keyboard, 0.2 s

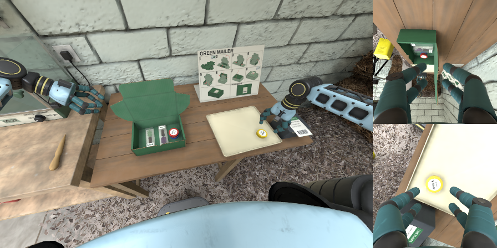R 414 498 358, 0 100 0, -69 0 73, 55, tips 18 -36 130, 19 36 131, -19 36 131, -19 -36 131. L -359 362 362, 69 71 17, -23 0 97, 30, tips 18 23 131, 19 -23 131, -19 -23 131, -19 23 131. Base. Head -12 54. Camera 593, 0 81 59, 100 0 0

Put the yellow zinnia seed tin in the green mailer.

R> a3 f36 s3 middle 0 -1 0 ring 0 1 0
